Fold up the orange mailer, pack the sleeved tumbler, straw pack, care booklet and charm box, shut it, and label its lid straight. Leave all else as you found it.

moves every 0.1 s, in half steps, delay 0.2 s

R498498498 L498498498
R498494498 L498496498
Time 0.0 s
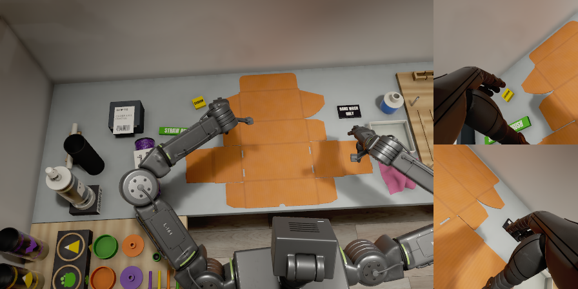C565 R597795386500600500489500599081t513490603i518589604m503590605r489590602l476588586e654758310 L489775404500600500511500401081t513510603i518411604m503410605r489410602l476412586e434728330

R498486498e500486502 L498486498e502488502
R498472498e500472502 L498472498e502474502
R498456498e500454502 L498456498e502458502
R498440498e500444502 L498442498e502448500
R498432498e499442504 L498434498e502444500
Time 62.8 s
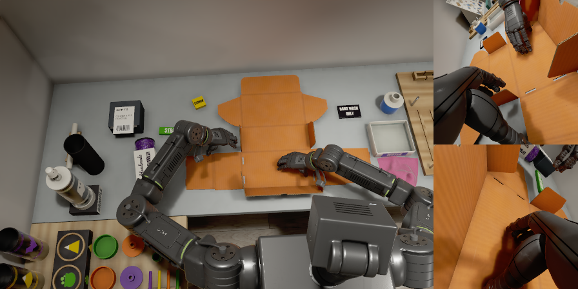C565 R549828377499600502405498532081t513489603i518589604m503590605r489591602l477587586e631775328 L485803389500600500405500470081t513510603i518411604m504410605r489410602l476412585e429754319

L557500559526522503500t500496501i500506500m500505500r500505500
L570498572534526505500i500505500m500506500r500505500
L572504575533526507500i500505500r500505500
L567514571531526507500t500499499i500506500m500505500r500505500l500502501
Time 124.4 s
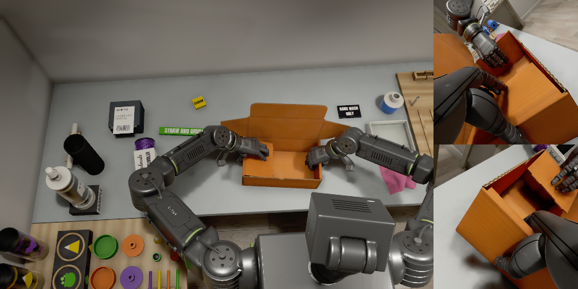C565 R569822378511599499401511499004t511530603i518547604m504547604r490546602l477545592e641753336 L512810382514599499401514499079t513509603i518419607m504417605r489417602l477424591e437744334

L492520498500500508500t500494502i500496499m500501500r500502500l499494498
L492518498500500508500t500491502i500497499m500501500l500491498
L492518498500500508500t500490502i499500500m500502500r500502500l500495499
L494516499500500508500t500494501m500504500e507494508
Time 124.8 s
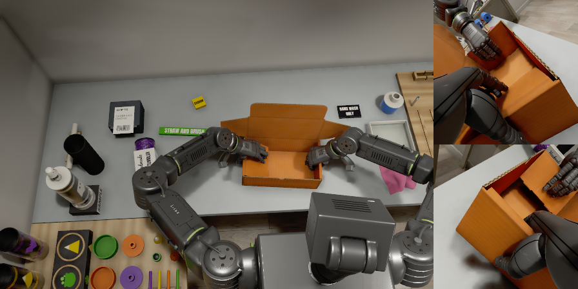C565 R569822378511599499401511499004t511530603i518547604m503547604r490546602l477545592e641753336 L511814382508600499400508500076t513508604i518419607m503422605r489422602l476428592e438745335

L494512499500500508500t500498501m500505501
L492508498500500508500r500501500
L492506498500500508500r500501500
L492506498500500508500t500497501i501501500
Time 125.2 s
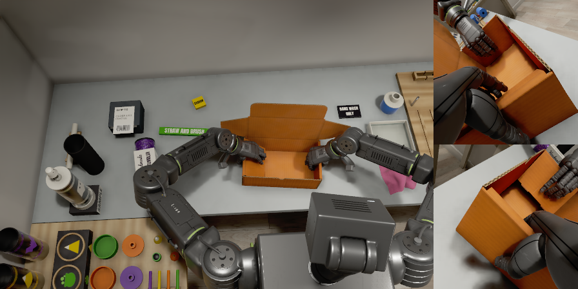C565 R569822378511599499401511499004t511530603i518547604m503547603r490546602l477545592e641753336 L510817382504600499400504500067t513501606i517419607m503424605r489423602l477423591e439744336

L492506498t500498500
L492504498
L492504500t500498500i500497499m500501500
L490504500500500502500
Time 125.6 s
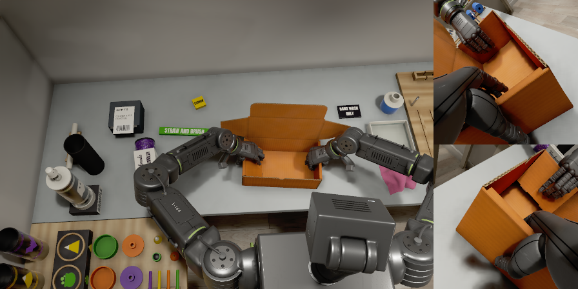C565 R569822378511599499401511499004t511530603i518547604m503547603r490546602l477545592e641753336 L509818382500600499400500500064t513500606i518422607m503425605r489424602l476423591e439743336

L490502500l500501500
L492502498500500502500i500497499
L494500499
hold
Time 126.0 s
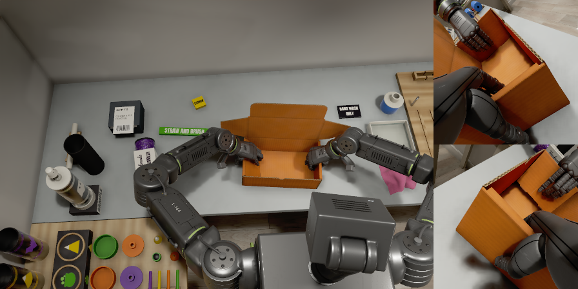C565 R569822378511599499401511499004t511530603i518547604m503547603r490546602l477545592e641753336 L507818382500600499400500500062t513498606i517423607m503424605r489424602l477423591e439743336

hold
R500500498500500500500 L500500498
hold
hold
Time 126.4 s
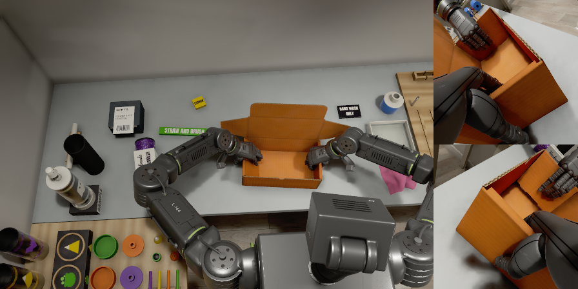C565 R569822378511599499401511499004t511530603i518547604m503547603r490546602l477545592e641753336 L507818382499600499400499500062t513498606i517423607m503424606r489424602l476424591e439743336

hold
R498500498
hold
L502496498500500498500
L515484497503500488500
L528472496504500480500
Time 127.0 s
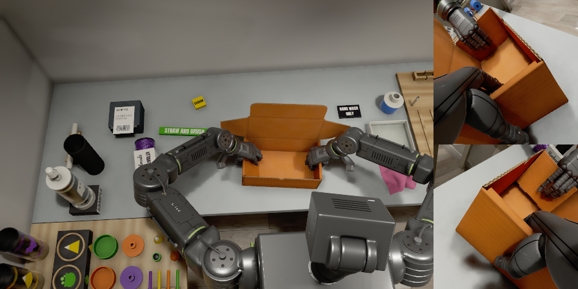C565 R569822378511599499401511499004t511530603i518547605m503547604r490546602l477545592e641753336 L507818382499600499400499500062t513498606i517423608m503424605r489424602l476424591e439743336

hold
L513490497
L502504498500500500500
L497512497499500504500
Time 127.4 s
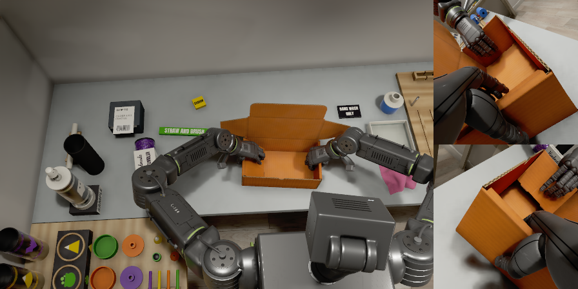C565 R569822378511599499401511499004t511530603i518547605m503547604r490546602l477545592e641753336 L510816382506600500400506500062t513498606i517423607m503424605r489424602l476424591e438744335

L494512499500500508500t500497501
L494512499500500508500
L492510498500500508500
L495508497500500508500t500495500i500498499
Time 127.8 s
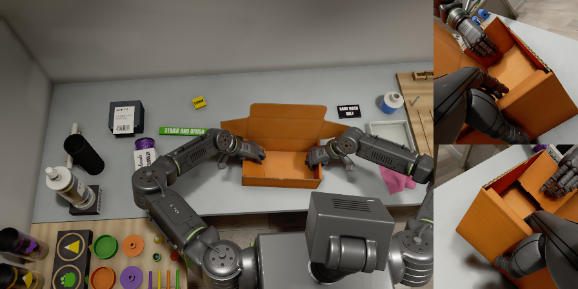C565 R569822378511599499401511499004t511530603i518547605m503547604r490546602l477545592e641753336 L510816382506600500400506500062t513499606i517423607m503425605r489424602l476424591e438745335

L494506499500500508500t500495500i500499499
L494504499t500496500i500499499m500503499
L492504498501500506500t500503500i500497499m500502500
L490504498i500496499m500501500r500501500l500500501
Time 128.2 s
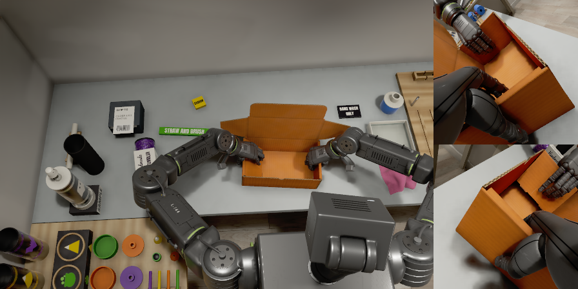C565 R569822378511599499401511499004t511530603i518547605m503547604r490546602l477545592e641753336 L509817382502600500400502500057t513494607i517424608m503425605r489424602l476424591e438744335

L490504498
L490504498
L490502498500500502500
L490500498t500499500
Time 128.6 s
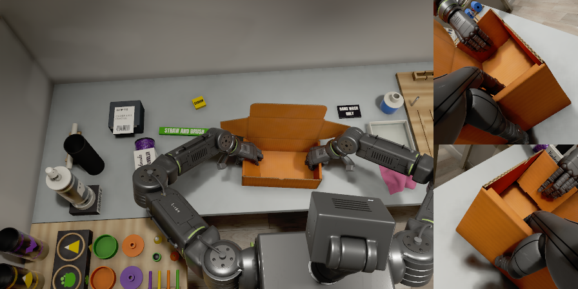C565 R569822378511599499401511499004t511531603i518547605m503547604r490546602l477545592e641753336 L508818382500600500400500500060t513497607i517424608m503425605r489425602l476423591e438744336

L490498498
L490498498500498498500
L488498499501498494500
L488498499500500492500
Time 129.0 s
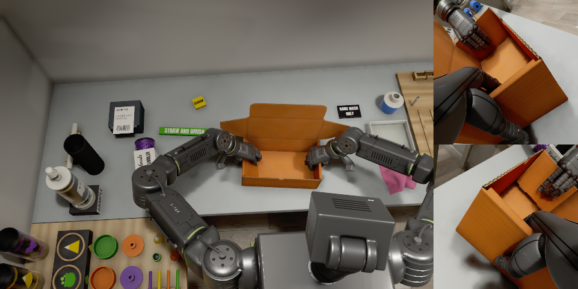C565 R569822378511599499401511499004t512531603i518547605m503547604r490546602l477545592e641753336 L506818382499600500400499500060t513496607i517424608m503425605r489425602l476424591e438744335

Ri498483492m500498500 L488496499500500490500
L490494498501500488500
L492496498501500488500
L494496499501500488500
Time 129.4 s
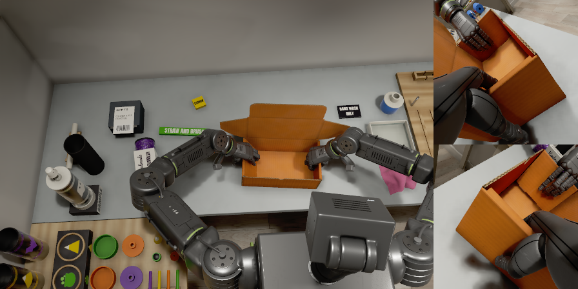C565 R569822378511599499401511499004t512531603i518547605m503548604r489546602l477545592e641753336 L505818382503600500400503500060t513496607i517424608m503424605r489425602l476424591e437745334

L496496499501500488500
L497496497499500487500
L498494498501500488500t500499500
L498494498499500487500t500498500i500498499r500501500
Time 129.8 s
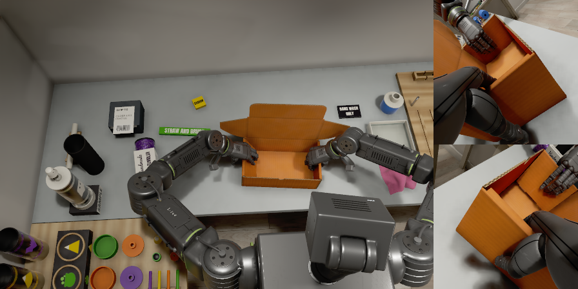C565 R569822378511599499401511499004t511531603i518548605m503548604r489547602l477545592e641753336 L504818382509600500400509500060t513496607i517424608m503424605r489424602l476424591e435746331

L498494498501500488500t500496500i500499499m500503500
L496496499501498488500t500496500i500499499r500502500
Lt500496500i500500499m500503500
L498498498t500496500i500500499m500503500r500502500
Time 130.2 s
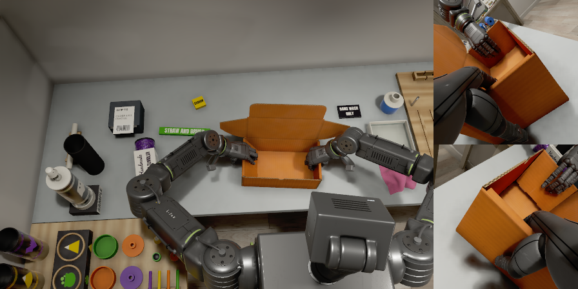C565 R569822378511599499401511499004t511531603i518548605m503548604r489547602l477545592e641753336 L504817382516599500401516500057t513494607i517424608m503425605r489425602l476424591e434748330

L498498498500500498500t500495500i500500499m500503499r500502500
Lt500495500i500501499m500504499r500502500
Lt500494500i500501499r500502500
Lt500494499i500502499m500504500r500502500l500501500
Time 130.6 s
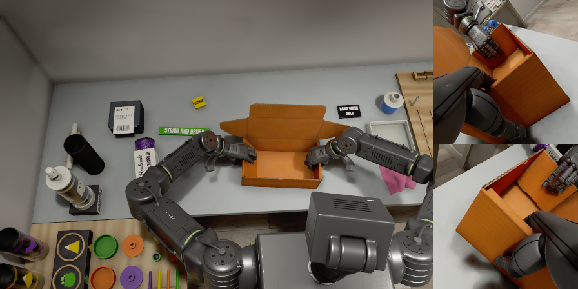C565 R569822378511599499401511499004t511531603i518548605m503548604r489547602l477545592e641753336 L504817382519598501402519499050t513489607i517426608m503426605r489426602l476424591e434749329

Lt500494499i500502499
L502498498500500502500t501490497i500509497m500510499r500503500l500502500
L525492497499500512500t501483493i500516495m500517498r500503500l500507500e515480526
L552488497499500522500t501485494r500503500l500512500e529464545
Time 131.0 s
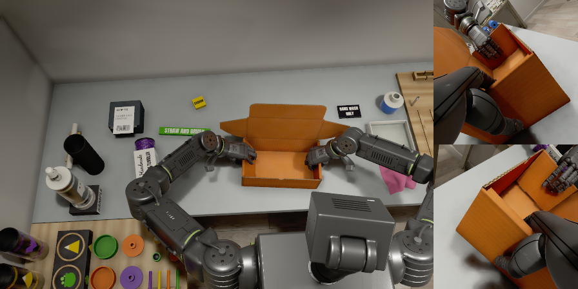C565 R569822378511599499401511499004t511531603i518548605m503548604r489547602l477545592e641753336 L504817382519598501402519499040t513482606i517430608m503429605r489428602l477425591e434749329

L551490499501500525500t501483493i500517495m501518498r500503500l500515500e531464546
L537498498500500520500t502478492i500510498m501511499r500504500l500515500
R496500499 L519506498501500515500t503472489i500505499
L509508496t504469488r500504499
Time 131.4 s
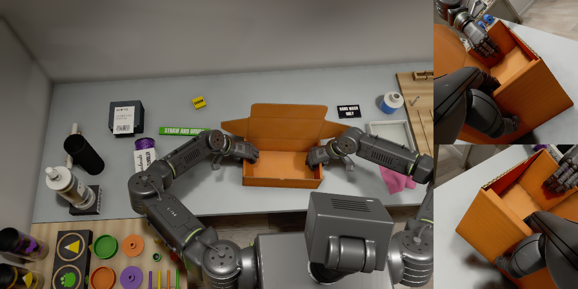C565 R569822378511599499401511499004t511530603i518546604m503547604r490546602l477545592e642753336 L508816382511599500401511499021t513479604i517446604m503445604r489432602l476437592e436745333

L503506497501502506500t504468487m500504499r500504499
L501508496499500506500t504467487i500503500r500504500
Ri499486494r499500500 L500508498498500508500t505467486i500503499m500506498r500503500
L498508498498500508500t505467485i500504499r500503500
